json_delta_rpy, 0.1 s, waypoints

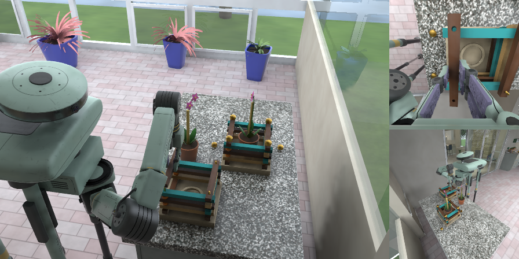R 463 105 179, 0 0 -100, 100 -2 0, 19. Base. Camera 688 -748 967, -14 79 -59, 99 17 0

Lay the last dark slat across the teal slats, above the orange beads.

{"arm": {"position": {"x": -5.6, "y": -2.4, "z": -6.8}, "rotation": {"roll": 0.1, "pitch": 0.3, "yaw": -0.6}, "grip": 0.00}, "base": {"forward": 0.0, "left": -0.4, "turn_left": 0.0}}
